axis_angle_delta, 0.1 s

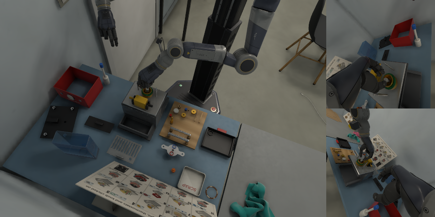R 460 -276 312, 15 22 -97, 55 79 26, 43, tips 16 18 125, 24 76 126, 7 75 126, -10 40 66, -21 39 59. L 487 -31 220, 6 0 -100, -90 43 -5, 19, tips 15 -30 125, 23 -64 125, 6 -64 125, -10 -40 64, -22 -39 58. Base. Camera 898 404 1068, -38 -30 -88, -67 74 4

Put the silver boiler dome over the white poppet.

right gripper: 4.2; thumb: 0.0 0.0 -0.1; index: 0.0 0.0 0.0; middle: 0.0 -0.1 -0.1; ring: 0.0 0.0 0.0; little: 0.1 0.0 0.0
left position: 0.1 0.0 0.3; gripper: 2.3; thumb: 0.0 0.4 0.0; index: 0.0 -0.4 0.0; middle: 0.0 -0.4 0.0; ring: 0.0 0.0 0.2; little: 0.0 0.0 0.1
base: 0.0 0.0 0.0
